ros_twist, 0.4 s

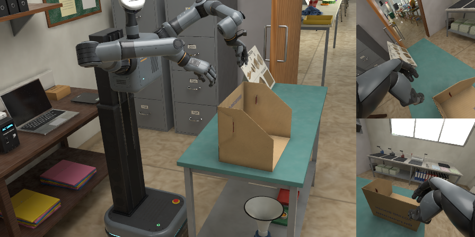R 483 -112 384, 11 47 -88, 99 -8 8, 29, tips 17 24 123, 26 69 125, 6 69 125, -15 70 121. L 543 210 369, 17 -13 -98, -6 -99 12, 44, tips 17 -18 124, 26 -79 125, 6 -78 125, -16 -80 121. Base. Camera 1084 -1610 937, -41 81 -41, 90 43 -7

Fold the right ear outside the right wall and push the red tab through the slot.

right_twist: {linear: {x: 0.000, y: 0.000, z: 0.000}, angular: {x: 0.00, y: 0.00, z: 0.00}}
right_gripper: {position: 0.029}
right_thumb: {thumb_x: 0.000, thumb_y: 0.000, thumb_z: 0.000}
right_index: {index_x: 0.000, index_y: 0.000, index_z: 0.000}
right_middle: {middle_x: 0.000, middle_y: 0.000, middle_z: 0.000}
right_ring: {ring_x: 0.000, ring_y: 0.000, ring_z: 0.000}
left_twist: {linear: {x: -0.001, y: 0.000, z: 0.001}, angular: {x: 0.00, y: 0.00, z: 0.00}}
left_gripper: {position: 0.042}
left_thumb: {thumb_x: 0.000, thumb_y: 0.000, thumb_z: 0.000}
left_index: {index_x: 0.000, index_y: 0.003, index_z: 0.000}
left_middle: {middle_x: 0.000, middle_y: 0.000, middle_z: 0.000}
left_ring: {ring_x: 0.001, ring_y: 0.005, ring_z: 0.000}
cmd_vel: {linear: {x: 0.000, y: 0.000}, angular: {z: 0.000}}
